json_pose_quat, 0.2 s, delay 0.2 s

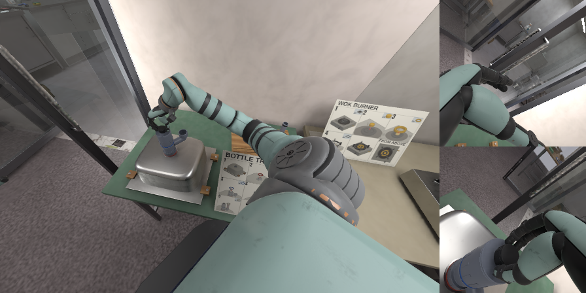R 518 -207 295, 0 0 -100, 84 55 0, 30, tips 11 18 105, 18 60 105, 3 61 105. L 480 149 432, 43 -90 10, -88 -39 27, 81, tips 13 10 103, 18 -89 104, 3 -89 105. Base. Head -46 49. Camera 73 -56 708, 42 -47 -78, -72 -70 4
{"right": {"position": [0.518, -0.207, 0.295], "rotation": [0.002, 0.477, 0.879, 0.000], "gripper": 0.030, "thumb": [0.011, 0.018, 0.105], "index": [0.018, 0.060, 0.105], "middle": [0.003, 0.061, 0.105]}, "left": {"position": [0.480, 0.149, 0.432], "rotation": [0.478, 0.612, -0.278, 0.566], "gripper": 0.081, "thumb": [0.013, 0.010, 0.103], "index": [0.018, -0.089, 0.104], "middle": [0.003, -0.089, 0.105]}, "base": [0.000, 0.000, 0.000], "head": [-0.802, 0.853]}

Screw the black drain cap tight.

{"right": {"gripper": 0.040, "thumb": [0.013, 0.013, 0.105], "index": [0.018, 0.065, 0.105], "middle": [0.003, 0.066, 0.105]}, "head": [-0.801, 0.852]}
